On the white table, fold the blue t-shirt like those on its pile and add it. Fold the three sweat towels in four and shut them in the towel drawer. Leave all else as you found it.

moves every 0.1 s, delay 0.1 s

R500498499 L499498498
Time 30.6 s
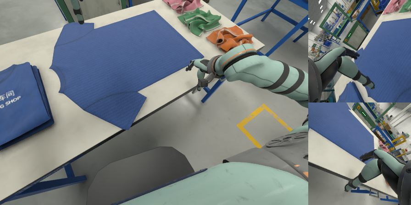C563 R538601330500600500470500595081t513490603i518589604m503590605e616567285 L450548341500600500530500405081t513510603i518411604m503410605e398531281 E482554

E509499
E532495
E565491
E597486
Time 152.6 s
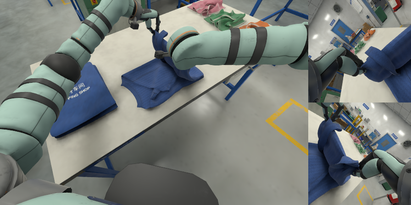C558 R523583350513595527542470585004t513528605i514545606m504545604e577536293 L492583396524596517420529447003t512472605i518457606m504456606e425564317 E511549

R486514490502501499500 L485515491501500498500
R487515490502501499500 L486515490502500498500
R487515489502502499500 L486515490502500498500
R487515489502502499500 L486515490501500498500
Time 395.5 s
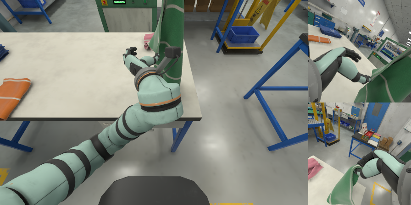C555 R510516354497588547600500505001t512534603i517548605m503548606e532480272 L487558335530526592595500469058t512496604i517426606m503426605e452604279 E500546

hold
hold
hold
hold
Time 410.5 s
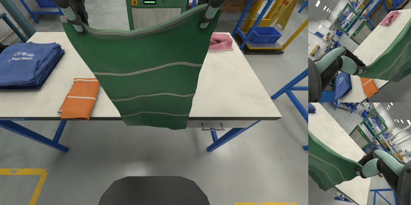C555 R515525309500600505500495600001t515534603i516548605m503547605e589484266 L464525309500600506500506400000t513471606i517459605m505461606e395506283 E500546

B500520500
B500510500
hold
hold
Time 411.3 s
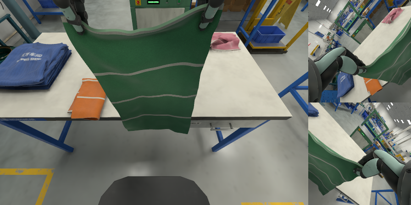C555 R514525309499600505500495600001t515534603i516548605m503547605e587484266 L464525309500600506500506400000t513471606i517459605m505461606e393506283 E500546

hold
hold
hold
hold
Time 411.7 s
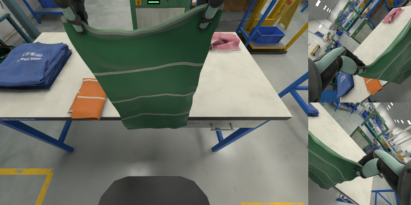C555 R514525309500600505500495600001t515534603i516548605m503547605e588484266 L464525309500600506500506400000t513471606i517459605m505461606e394506283 E500546

hold
hold
hold
hold
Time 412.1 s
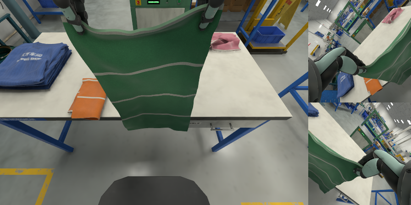C555 R514525309500600505500495600001t515534603i517548605m503547605e588484266 L464525309500600506500506400000t513471606i517459605m505461606e394506283 E500546

hold
hold
hold
hold
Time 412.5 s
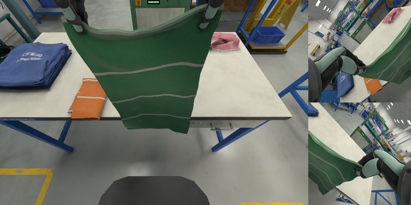C555 R514525309500600505500495600001t515534603i516548605m503547605e588484266 L464525309500600506500506400000t513471606i517459605m505461606e394506283 E500546

R502504500 L501500500
R505509501 L503502501
R508514504 L504504504
R509517506 L505506507
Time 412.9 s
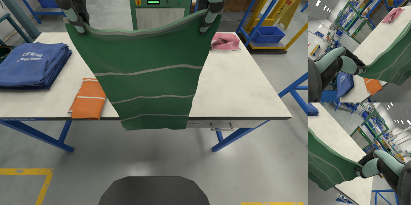C555 R515527310500600505500495600001t515534603i516548605m503547605e589485267 L465526310500600506500506400000t513471606i517459605m505461606e394507284 E500546

R508514509 L505505510
R506510513 L504504513
R505506517 L504503517500500500500
R504502521 L503502521
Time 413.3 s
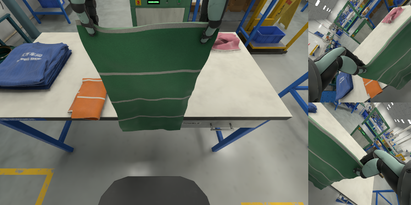C555 R519534315500600505500495600001t515534603i517548605m503547605e591489270 L467528314500600506500506400000t513471606i517459605m505461606e396509287 E500546

R503500524 L503501525e509515514
R502500527 L502500527e509518515
R502501528 L502500527e510517514
R501501528 L501501528e511518514
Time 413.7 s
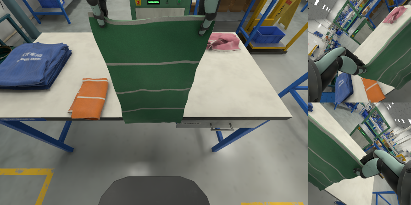C555 R520535326500600504500496600001t515534603i517548605m503547605e591492274 L468530326500600505500505400000t513471606i517459605m505461606e399515293 E500546

R501501527 L501501527
R500502525 L500502525
R500503524 L500503524
R500504524 L500505524
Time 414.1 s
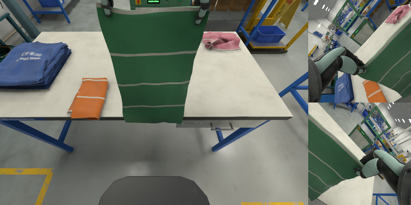C556 R520536338500600504500496600001t515534603i517548605m503547605e588495279 L468530338500600505500505400000t513471606i517459605m505461606e404521297 E500546

R500505524 L499506524
R499507524 L500507524e512520510
R499508524 L500508523e513521510
R500508523 L500508523e512518508
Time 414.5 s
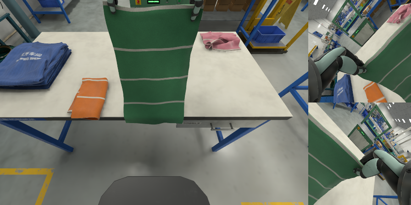C556 R520539350500600504500496600001t515534603i517548605m503547605e585499285 L468534350500600505500505400000t513471606i517459605m505461606e408528301 E500546

R500509523 L500509523e512518507
R500509522 L500509522e513517507
R500510522 L500509522
R500510522 L499510522
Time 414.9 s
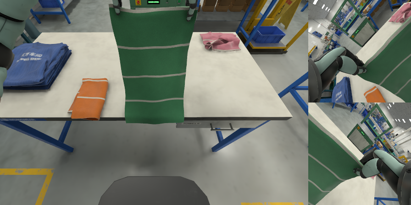C556 R520544361500600504500496600001t515534603i517548605m503547605e581504291 L468538361500600505500505400000t513471606i517459605m505461606e413535304 E500546

R500511521 L500511521
R500512520 L500512520
R500513520 L500513520
R499514520 L500513520
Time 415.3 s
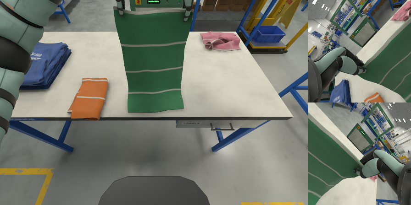C556 R520549371500600504500496600001t515534603i517548605m503547605e577509295 L468544371500600505500505400000t513471606i517459605m505461606e418540306 E500546

R499514520 L500514519
R500515519 L500515519
R500516518502500500500 L500515518
R500516518 L500515517502500500500
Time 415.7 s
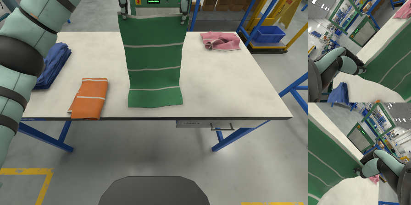C556 R520557381500600504500496600001t515534603i517548605m503547605e572515300 L468551381500600505500505400000t513471606i517459605m505461606e422543307 E500546

R500516517503500500500 L500515517503500500500
R500517517504500500500 L500516517504500500500
R499517516504500500500 L499517516504500500500
R500517515504500500500 L500517515504500500500
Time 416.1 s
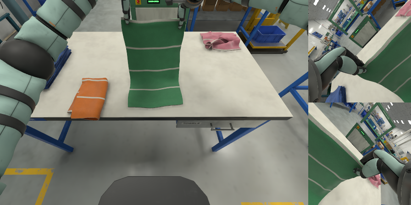C556 R520565389500600508500492600001t515534603i517548605m503547605e567522304 L468559389500600507500507400000t513471606i517459605m505461606e426545308 E500546

R500517514504500500500e487515506 L500516514504500500500
R500515512503500500500e487513504 L500515511504500500500
R500511508502500500500 L500511508
R500508504502500500500 L499507505502500499500
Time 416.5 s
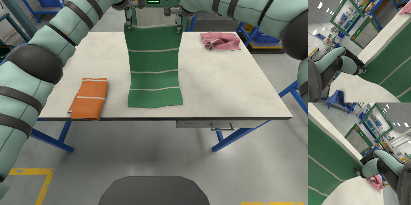C556 R520573397500599512500488599001t515534603i517548605m503547605e563528306 L468568396499599512500512401000t513471606i517459605m505461606e429548308 E500546

R500503501 L500502501
R500500499
L500498498
hold
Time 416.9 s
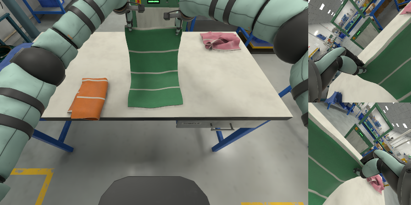C556 R520576398500599514500486599001t515534603i517548605m503547605e562530306 L468570398500599514501514401000t513471606i517459605m505461606e429549308 E500546

hold
hold
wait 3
L500499497
R500499495501500500500 L500499494
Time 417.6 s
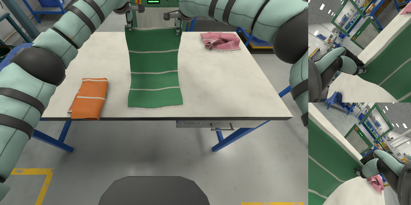C556 R520576398500599514500486599001t515534603i517548605m503547605e562530306 L468570398500599514501514401000t513471606i517459605m505461606e430549308 E500546

R501500491 L500500490501500500500
R501501487502500500500 L501501485502500500500
R501501484502500500500 L500502481502500500500
R501502481502500500500 L501503478502500500500
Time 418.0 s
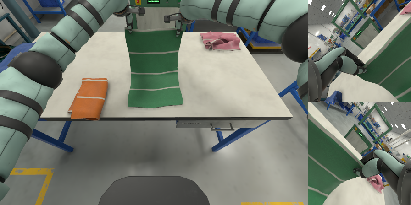C556 R520577396500599516500484599001t515534603i517548605m503547605e565529306 L468571395500599516501516401000t513471606i517459605m505461606e426552307 E500546

R500503480503500500500 L501504477503500500500
R500503480503500500500 L501504476503500500500
R501503480503500500500 L501504476502500500500
R501504479503500500500 L500505476503500500500
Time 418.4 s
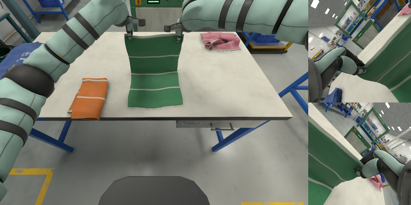C556 R520578388500598520500480598001t515534603i517548605m503547605e573526303 L469573386500598521501521402000t513471606i517459605m505461606e417559305 E500546

R501504479504500500500 L501505476505500500500
R500504479505500500500e510499496 L500505476505500500500
R500504479506500500500e509499496 L500505476505500500500
R501504479506500500500 L500505476505500500500
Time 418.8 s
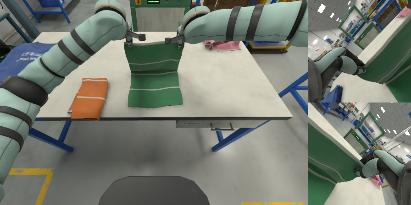C556 R521581379500596527500473596001t515534603i517548605m503547605e579525301 L469576376500596528501528404000t513471606i517459605m505461606e411565301 E500546

R501505479505500500500 L501506476505500500500
R500506480505500500500 L500507478505500500500
R500507481505500500500 L500507479505500500500
R500508482504500500500 L501509480505500500500
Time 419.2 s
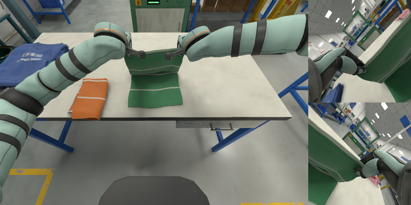C555 R521584371500593536500464593001t515534603i517548605m503547605e584526300 L469579366500593536501536407000t513471606i517459605m505461606e405571298 E500546

R500509483504500500500 L501511480504500500500
R501511483504500500500 L500513480503500500500e493510493
R501512483504500500500e502509501 L501514481504500501500
R500514484504500500500e500510502 L501515482504500501500
